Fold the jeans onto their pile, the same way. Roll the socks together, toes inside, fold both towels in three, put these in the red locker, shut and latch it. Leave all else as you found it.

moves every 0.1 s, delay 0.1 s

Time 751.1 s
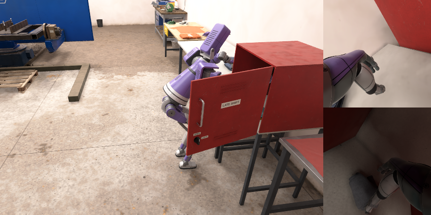C530 R745713686499598481599504516096t515489623i521604625m504605625r487605622e666674640 L691701791534594500406534499047t515484624i521422625m504422625r488422622e608698843

R492481498506500492500e488496481
R489482498506500493500t500502501i500499500m500498500r500498500e487494480
R486482498507500493500t500505501
R485483498507500493500t500502500m500498500
R487486498505500494500t500503501i500504499r500499500
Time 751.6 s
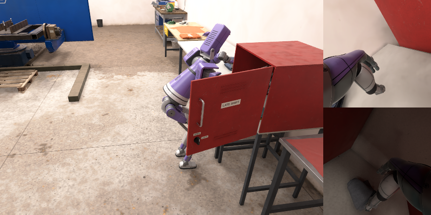C530 R739703685514599493598487515091t515494625i521597627m504602625r487603622e659672629 L691701791534594500406534499047t515484624i521422625m504422625r488422622e608698843

R490491499503500496500t500498500i500504499
R495495499
hold
R500500500
hold
B499500500
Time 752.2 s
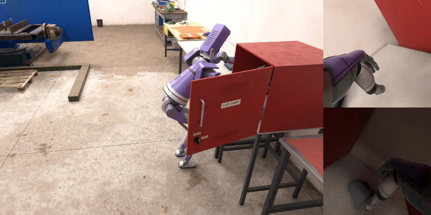C530 R737701685518598496597483515094t515492624i521601626m504601625r487602622e657672626 L691701791534594500406534499047t515484624i521422625m504422625r488422622e608698843

B496499500
B489497500
B481496500
B473494500
B465492500
